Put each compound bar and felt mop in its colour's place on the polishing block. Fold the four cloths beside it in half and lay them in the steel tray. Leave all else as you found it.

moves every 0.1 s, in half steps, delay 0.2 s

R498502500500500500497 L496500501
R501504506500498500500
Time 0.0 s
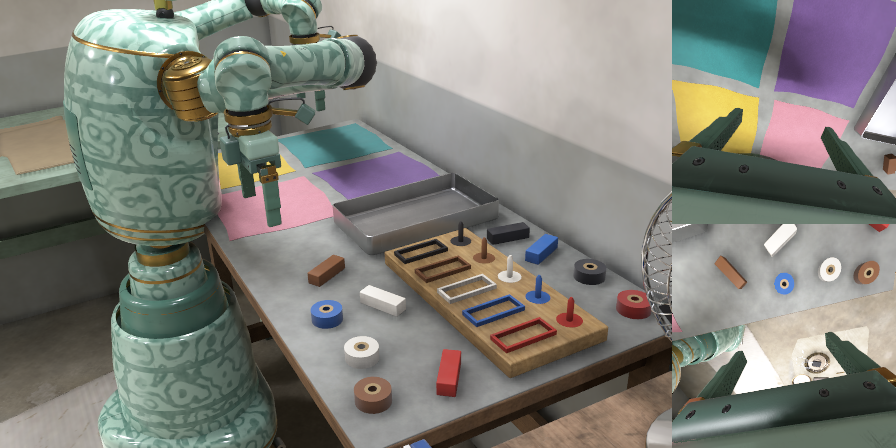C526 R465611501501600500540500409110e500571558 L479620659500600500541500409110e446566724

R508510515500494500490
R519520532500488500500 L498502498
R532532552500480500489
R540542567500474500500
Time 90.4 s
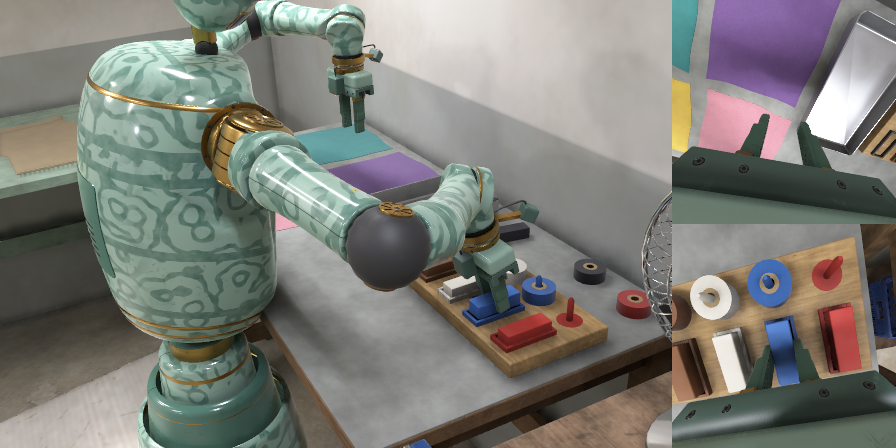C526 R554655492525596512541500409027e509588422 L504625622500600500552500415041e448569669

hold
R498500498500500500500
hold
hold
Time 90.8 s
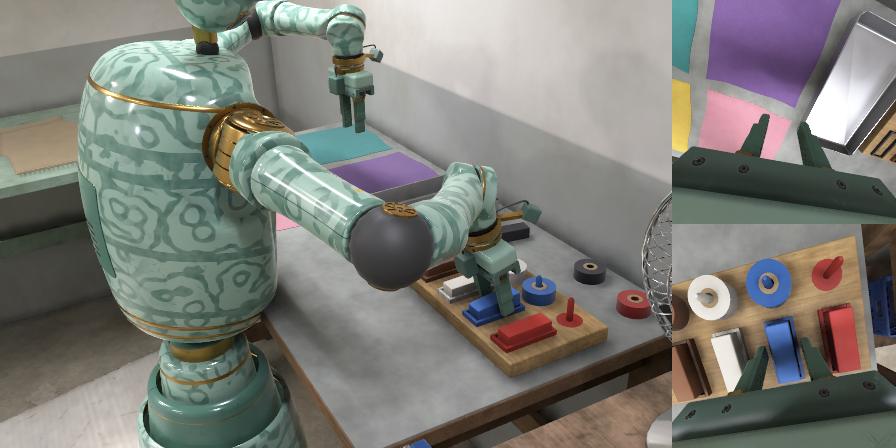C526 R554655492524597511541500409046e509588422 L504624622500600500552500415041e448569669

R500498500
R500492500
R500486500
R498476500
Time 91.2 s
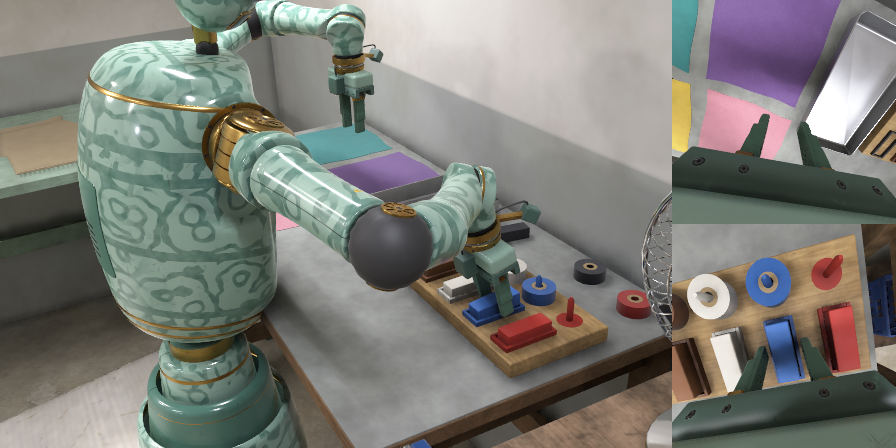C526 R554655492524597511541500409046e509588422 L504624622500600500552500415041e448569669

R498466500
R500458500
R500460500
R500474500
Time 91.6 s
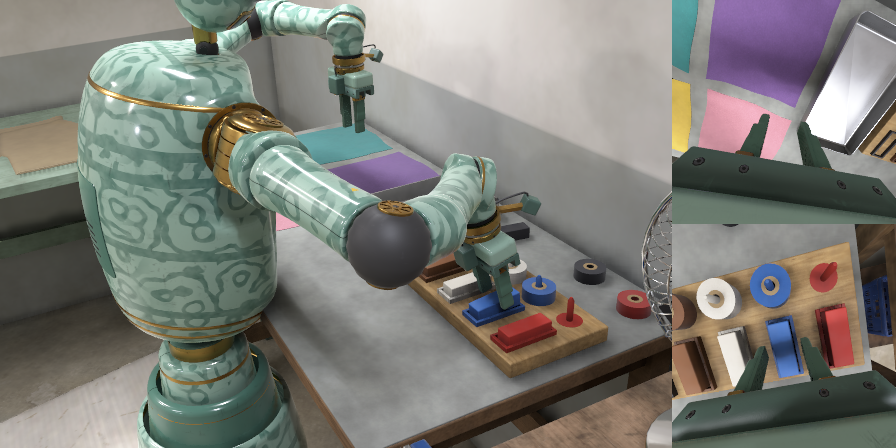C526 R554649492524597511541500409046e508586421 L504624622500600500552500415041e448569669

hold
hold
hold
hold
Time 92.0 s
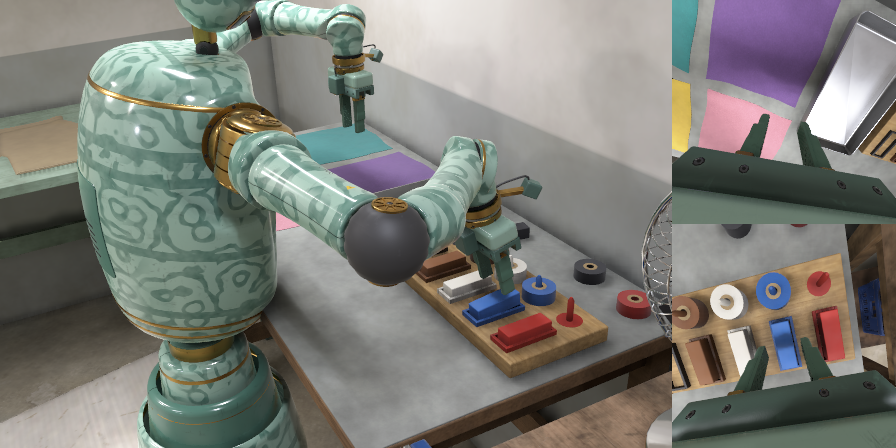C526 R554645492524597511541500409046e508586421 L504625622500600500552500415041e448569669

R508492501500500500504
R522486501500500500514
R545478503
R566474506500502500505
R582480508e541504530
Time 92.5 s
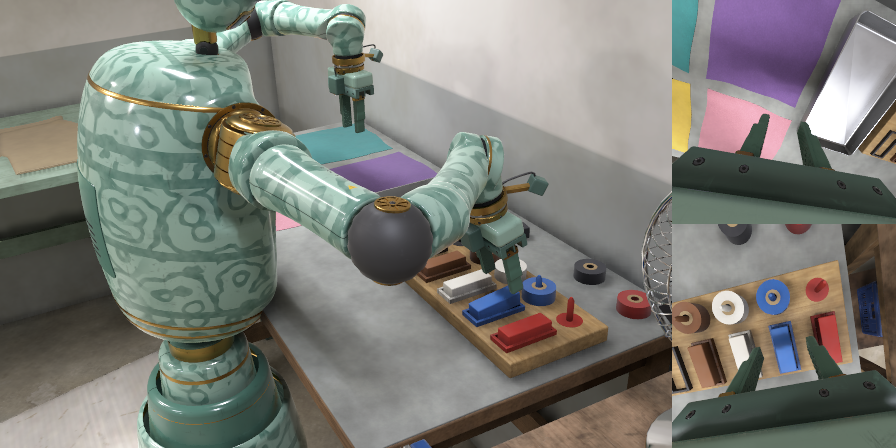C526 R559643492524597511541500409060e510586423 L504624622500600500552500415041e448569669

R590490507500500500504e546502538
R594496508
R594500508500500498504
R594500508
